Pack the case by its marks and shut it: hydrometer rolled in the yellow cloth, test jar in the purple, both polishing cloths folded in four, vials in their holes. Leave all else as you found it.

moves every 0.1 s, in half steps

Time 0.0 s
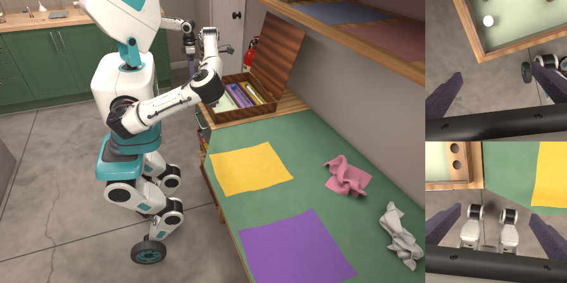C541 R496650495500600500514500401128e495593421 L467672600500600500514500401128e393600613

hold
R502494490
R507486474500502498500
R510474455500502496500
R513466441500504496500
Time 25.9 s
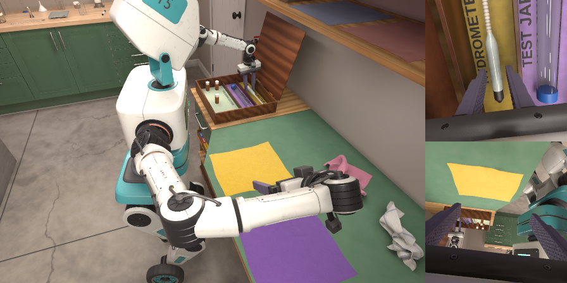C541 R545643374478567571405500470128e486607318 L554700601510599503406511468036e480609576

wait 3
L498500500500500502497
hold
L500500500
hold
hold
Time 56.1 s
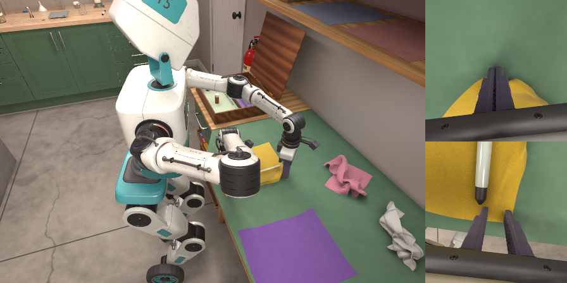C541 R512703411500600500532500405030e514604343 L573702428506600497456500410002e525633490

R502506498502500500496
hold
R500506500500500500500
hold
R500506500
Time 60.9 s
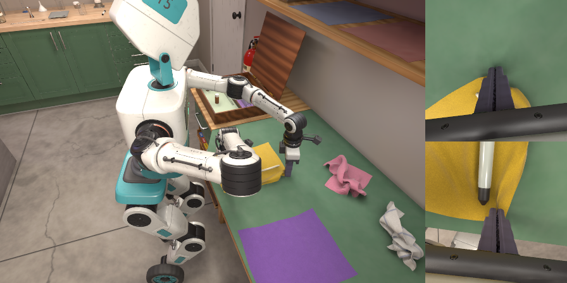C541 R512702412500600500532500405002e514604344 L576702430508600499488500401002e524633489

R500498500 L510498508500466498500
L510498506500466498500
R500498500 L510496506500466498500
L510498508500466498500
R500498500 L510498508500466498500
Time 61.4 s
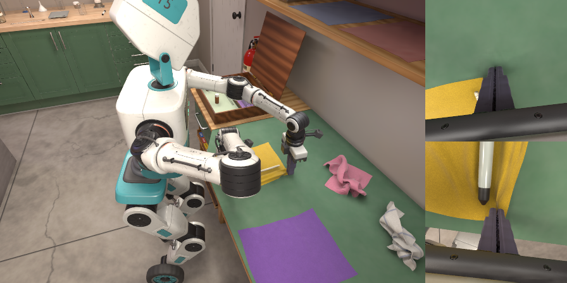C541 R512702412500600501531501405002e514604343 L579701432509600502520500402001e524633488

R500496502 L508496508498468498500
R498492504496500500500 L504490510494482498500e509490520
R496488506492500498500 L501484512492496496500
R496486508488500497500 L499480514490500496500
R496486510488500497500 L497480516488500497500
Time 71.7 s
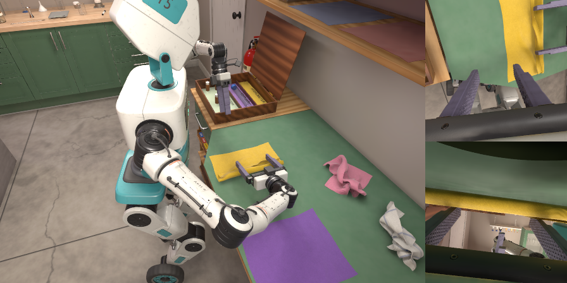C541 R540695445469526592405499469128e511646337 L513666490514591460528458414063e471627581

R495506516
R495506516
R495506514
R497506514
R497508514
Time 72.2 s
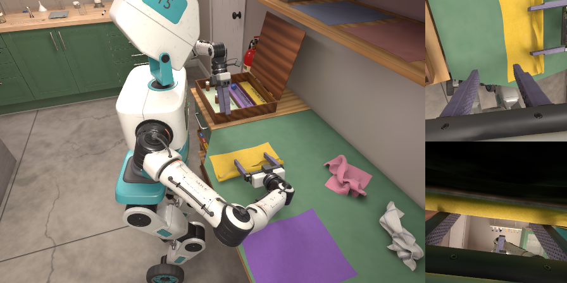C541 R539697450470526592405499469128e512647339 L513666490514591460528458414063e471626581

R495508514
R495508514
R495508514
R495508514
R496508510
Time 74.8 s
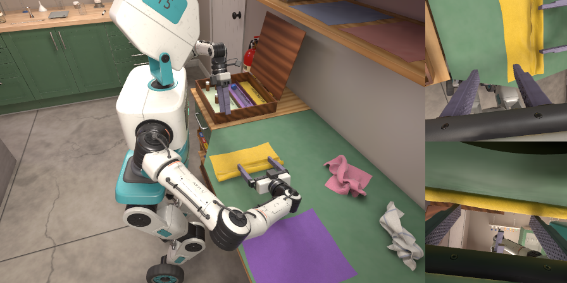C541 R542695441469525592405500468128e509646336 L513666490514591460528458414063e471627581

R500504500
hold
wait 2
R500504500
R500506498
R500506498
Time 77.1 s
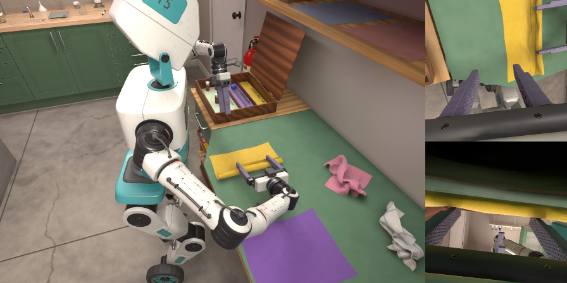C541 R540696444468525592405498468128e510648337 L513666490514591460528458414063e471626581

R495510514
R497510514
R497510514
R497510514
R495510514
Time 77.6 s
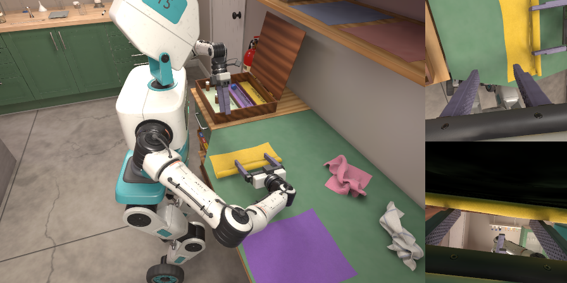C541 R539696448468525592405498468128e511648339 L513666490514591460528458414063e471626581

R495510514
R495510516
R495510516
R496510510
hold
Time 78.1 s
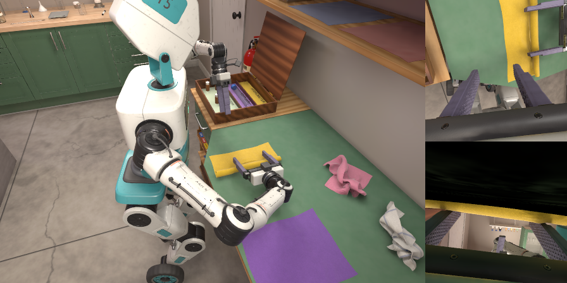C541 R538697452468525591405497468128e512649340 L513666490514591460528458414063e471627581

R500508500
hold
hold
hold
R498508506
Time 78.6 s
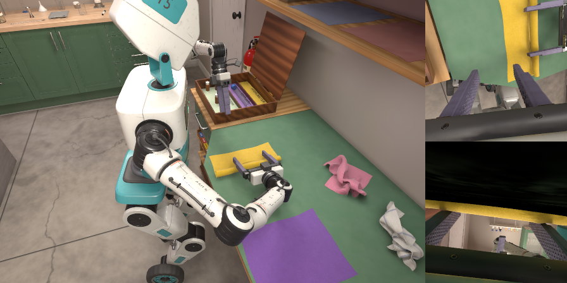C541 R537697453469525592405498468128e512649340 L513666490514591460528458414063e471627581

R497510512
R495510516
R495510518
R493512520
R495512518 L500500500
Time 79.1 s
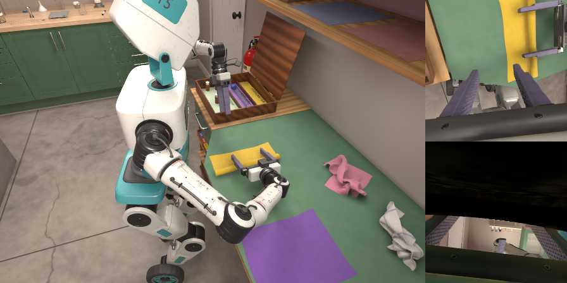C541 R536698458468525591405497468128e513650342 L513666490514591460528458414063e471626581

R495510516
R495510518
R495512520
R495510518
R495510516
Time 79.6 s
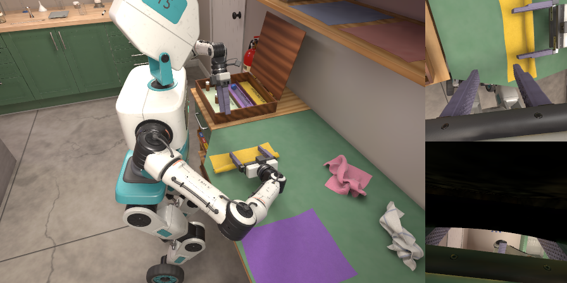C541 R534698463468526591405497468128e515651345 L512666490514591460528458414063e471626581

R495510518
R495510520
R495510518
R495508518
R495510516
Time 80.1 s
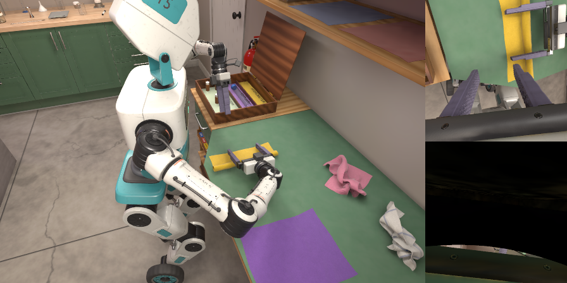C541 R532699467468526591405498468128e516653348 L512666490514591460528458414063e471626581

R496508510
hold
hold
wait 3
R502492496
R504484490504500494500
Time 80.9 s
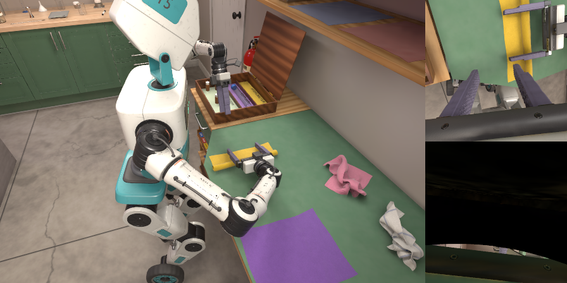C541 R532699468468526591405498468128e516652348 L513666490514591460528458414063e471627581

R507478480
R511480467
R516482455
R518486451
R516492455
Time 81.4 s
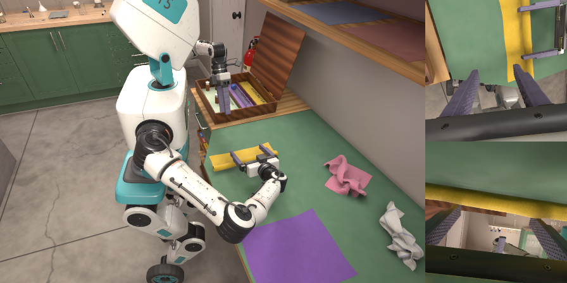C541 R535694459469526592405501468128e513649342 L513666490514591460528458414063e471626581

R512498465
R507506480500500500500
R504514490
R502512496
hold
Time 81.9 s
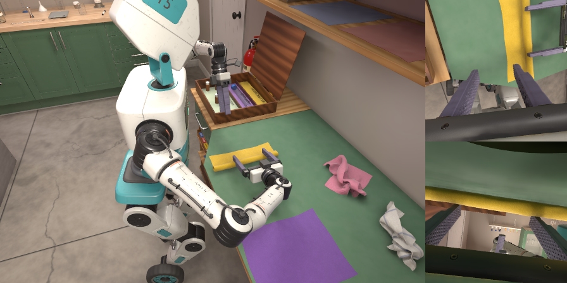C541 R537695453469525592405500468128e511650340 L513666490514591460528458414063e471626581

hold
hold
R500506500
hold
hold
R500506498
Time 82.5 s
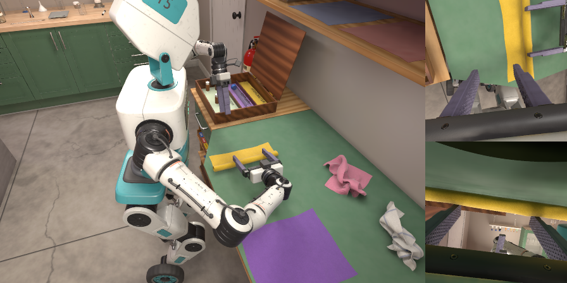C541 R537695453469525592405500468128e511650340 L513666490514591460528458414063e471626581

hold
hold
R500508500
hold
R496508508
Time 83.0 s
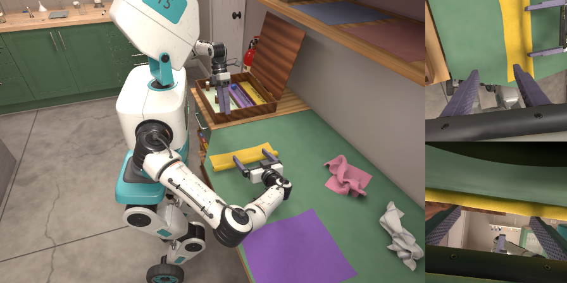C541 R537695454469525592405499468128e511650340 L512666490514591460528458414063e471626581

R495510516
R493512520
R493512520
R493512522
R493514522
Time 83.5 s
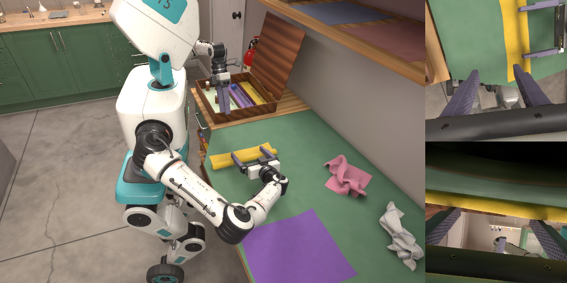C541 R535696459469525592405499468128e513651342 L512666490514591460528458414063e471626581

R493512520
R493512520
R493514520
R493514520
R493514520
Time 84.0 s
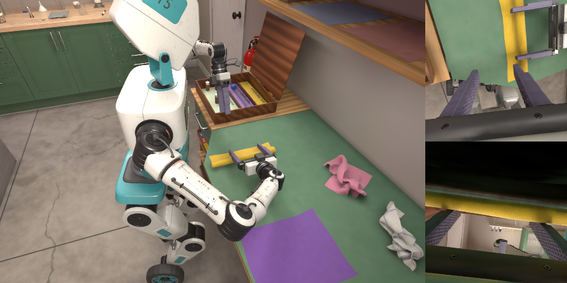C541 R533696465469525592405499468128e514653345 L512666490514591460528458414063e471626581

R493514520
R493514520
R493512520
R493512520
R493512522
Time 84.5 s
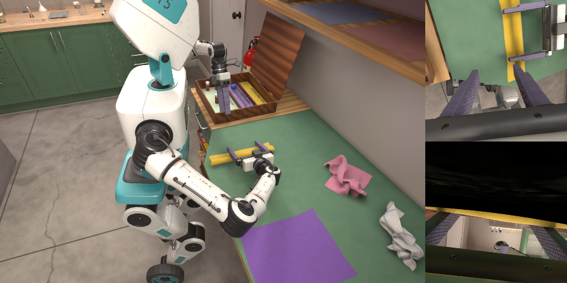C541 R531697471469525592405498468128e516654349 L512666490514591460528458414063e471626581

R493512520
R493512520
R493512520
R493512520
hold
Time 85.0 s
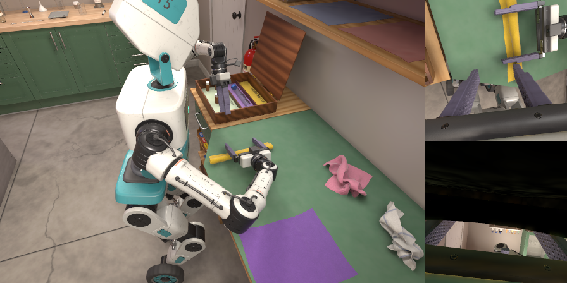C541 R529698476469526591405498468128e517655352 L512666490514591460528458414063e471626581

R498510504
R500508500
hold
R500500500500500500500
R502494496502500498500
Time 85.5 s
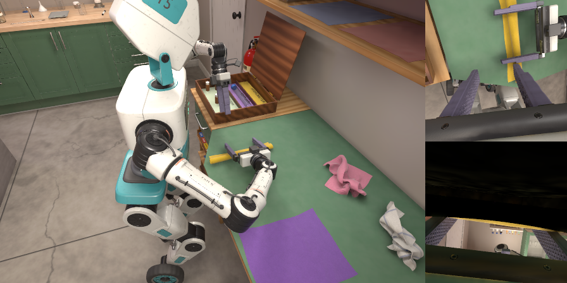C541 R529698477469526591405497468128e518655352 L513666490514591460528458414063e471627581

R502488492504500492500
R503484484
R509480476
R512484463
R512488459
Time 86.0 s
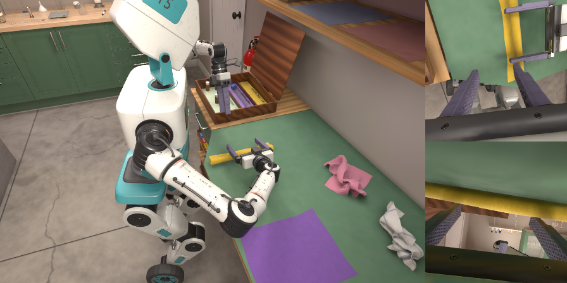C541 R532694470470526592405501469128e516652347 L513666490514591460528458414063e471626581

R510496463
R509502472
R505508484
R504512492
R502510498
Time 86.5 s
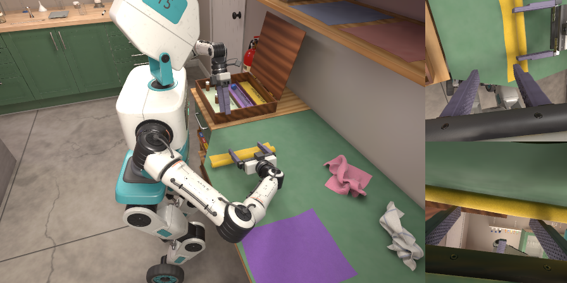C541 R533695464470526592405501468128e514652344 L513666490514591460528458414063e471626581

hold
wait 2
R500502500
R500504498
R500506498
R502506498
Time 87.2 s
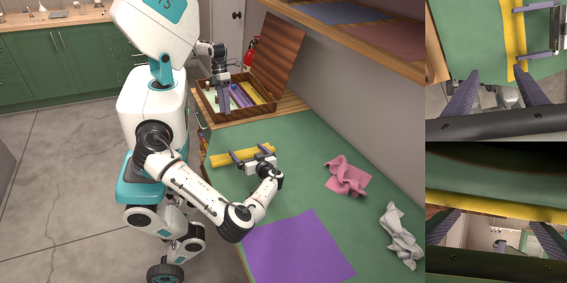C541 R533696464470526592405501468128e513653344 L513666490514591460528458414063e471626581

R502508498
hold
hold
hold
R498506504
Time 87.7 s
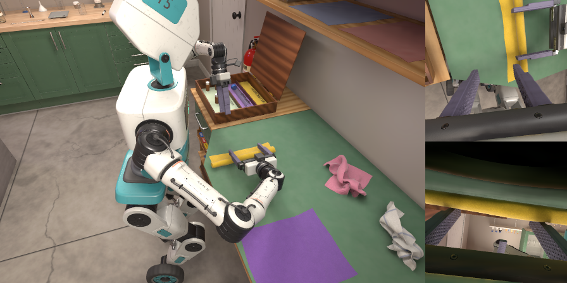C541 R534696464469526592405500469128e514653344 L512666490514591460528458414063e471626581

R497508512
R495508518
R493510520
R493510520
R493510520
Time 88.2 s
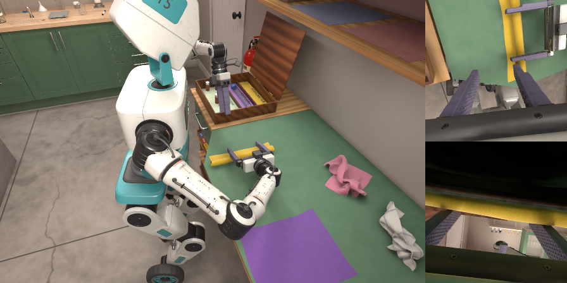C541 R532697469469526592405500468128e515654347 L512666490514591460528458414063e471626581

R493510520
R493510520
R493512520
R493512518
R495512520
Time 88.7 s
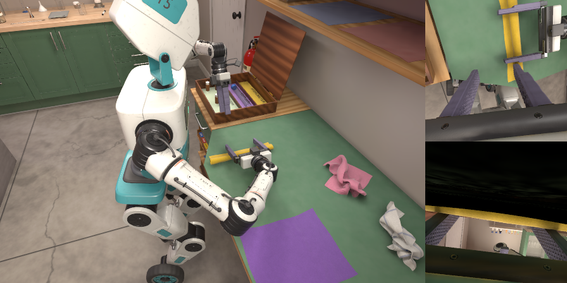C541 R530698475469526592405499468128e516655350 L512666490514591460528458414063e471626581

R493512520
R493512520
R493512520
R493512520
R493512520
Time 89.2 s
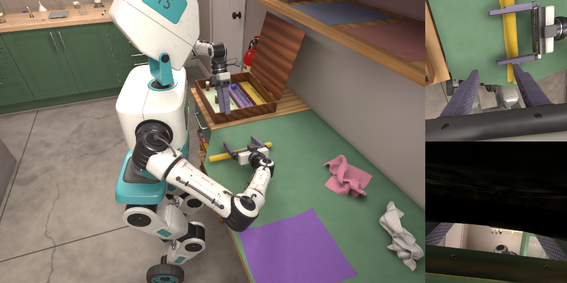C541 R528698481469526592405499468128e518657354 L512666490514591460528458414063e471626581

R493512518
R495512518
R493512520
R493512520
R495510514
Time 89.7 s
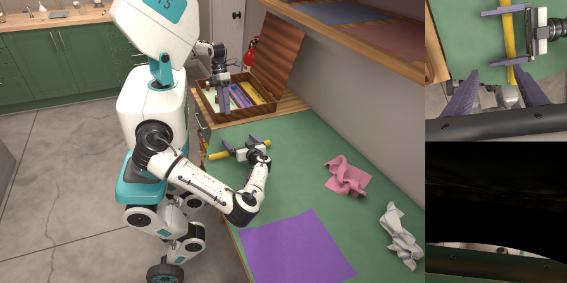C541 R526699486469527591405499468128e519658358 L512666490514591460528458414063e471626581

hold
hold
R500508500
hold
R500496498502500498500
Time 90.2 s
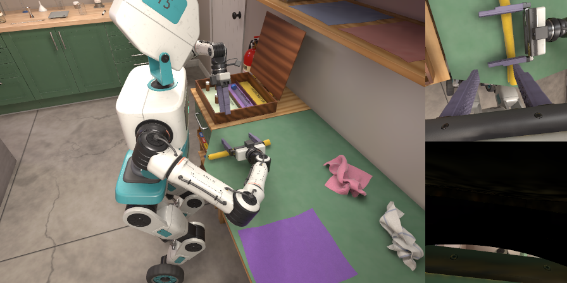C541 R526699487470527591405499469128e520658359 L512666490514591460528458414063e471626581

R502486494506498496500
R503480486
R507480472
R512482459
R516486449
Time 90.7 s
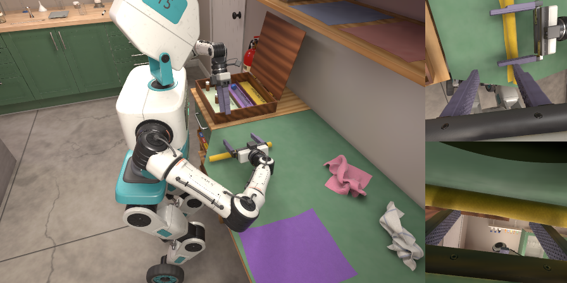C541 R528695479469525592405501468128e518656354 L513666490514591460528458414063e471626581

R518492449
R514496457
R511504471
R505512484
R504514492
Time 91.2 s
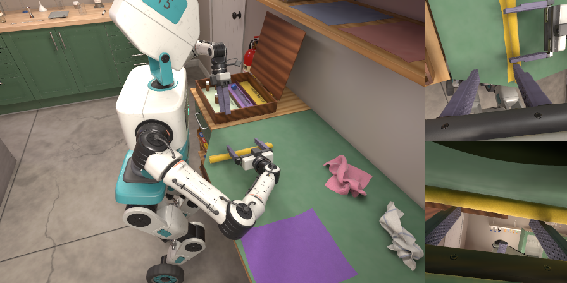C541 R531695471469525592405501468128e515655348 L513666490514591460528458414063e471626581

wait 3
R500504500
hold
R500506500
hold
R500506498
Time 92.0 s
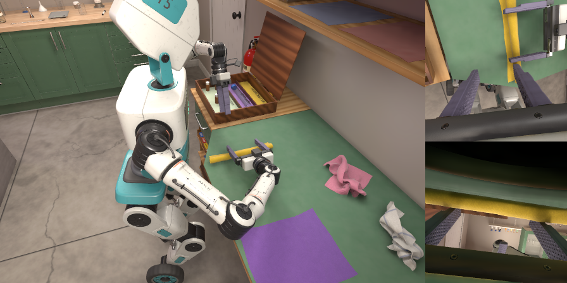C541 R531696471469525592405501468128e515656348 L513666490514591460528458414063e471626581

hold
hold
R500508500
hold
hold
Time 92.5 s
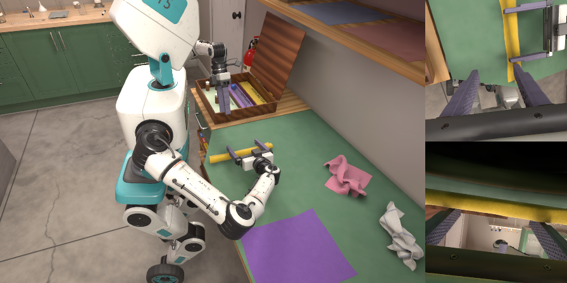C541 R531696471469524592405500468128e515656348 L512666490514591460528458414063e471626581

R500508502
R498508508
R497510512
R495510514
R495512514
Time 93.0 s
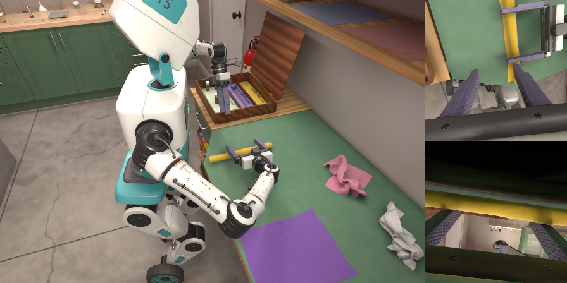C541 R530696473469524592405500468128e515657349 L512666490514591460528458414063e471626581

R495512514
R495512514
R495512514
R495512514
R497512514
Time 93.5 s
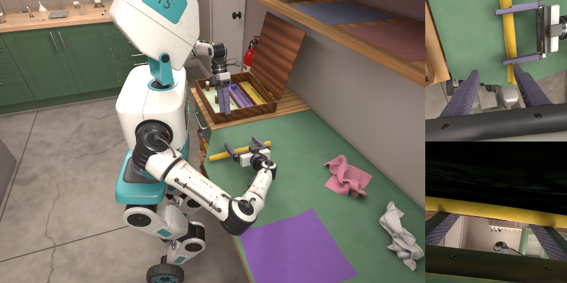C541 R529697477469525592405499468128e516657352 L512666490514591460528458414063e471626581

R497512514
R497512514
R495512516
R495512516
R496510510
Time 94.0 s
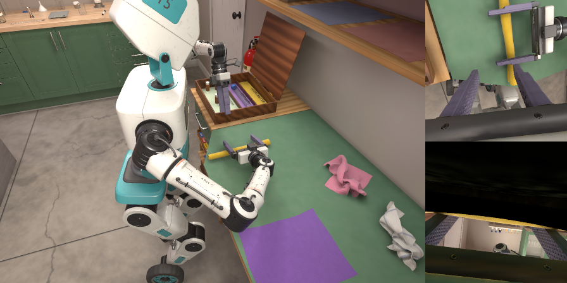C541 R527697482469525592405499468128e517658355 L512666490514591460528458414063e471626581

hold
hold
R500508502
R498508508
R497508512
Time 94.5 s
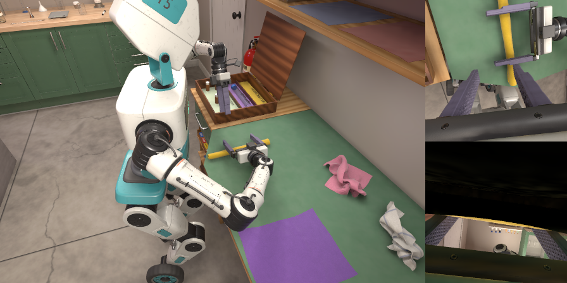C541 R527698482469525592405500468128e518659356 L512666490514591460528458414063e471626581

R495510514
R495510516
R495510516
R495510514
R495510516
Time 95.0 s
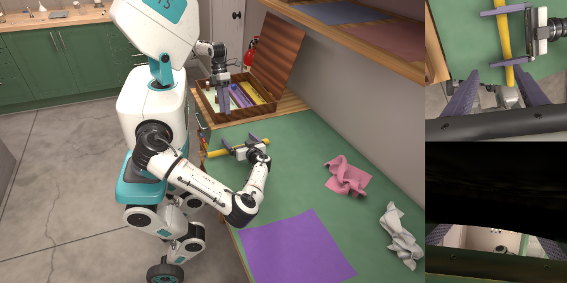C541 R526698487469525592405500468128e519659359 L512666490514591460528458414063e471626581

R495510516
R495510516
R495510516
R495510514
R495510514
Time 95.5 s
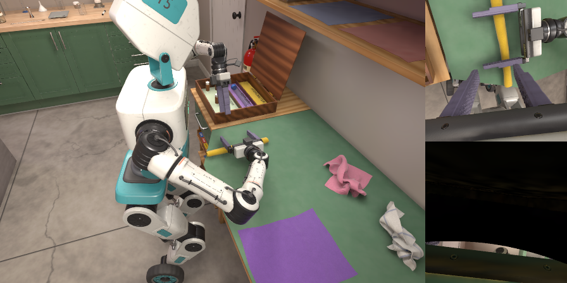C541 R524699491469525592405500468128e520660362 L512666490514591460528458414063e471626581

R495510514
R497512514
R498510508
R500510502
hold
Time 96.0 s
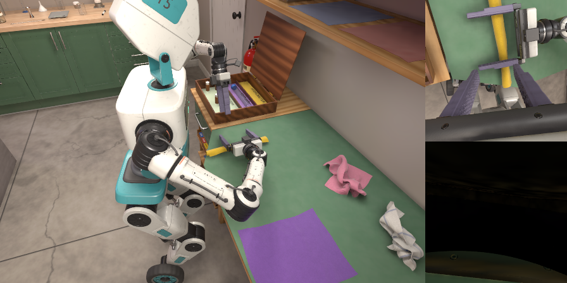C541 R523699494469526591405499468128e520661364 L512666490514591460528458414063e471626581

hold
hold
R500504498
R500500498
R500498498
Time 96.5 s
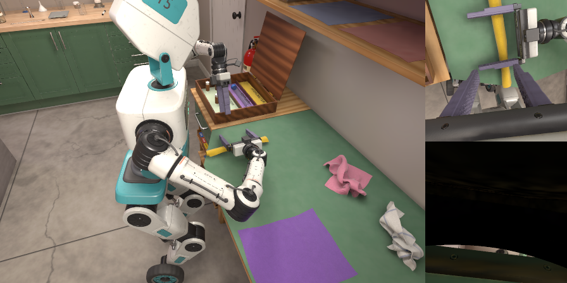C541 R523699494469526591405500468128e520660364 L513666490514591460528458414063e471627581

R500494500
R500492500
R500488500
R502476494500500498500
R503464486496500498500
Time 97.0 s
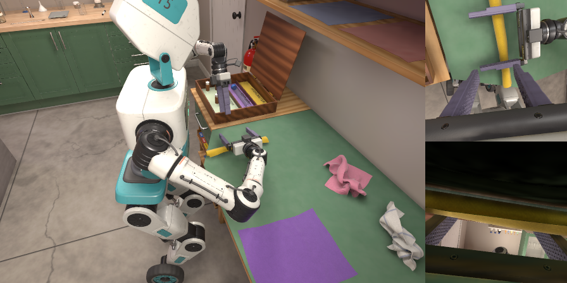C541 R523696493469526592405501468128e521659363 L513666490514591460528458414063e471626581

R509454474494500498500
R510450459492500496500
R513462445486500495500
R517478433482500493500
R520490423478498493500e494424456
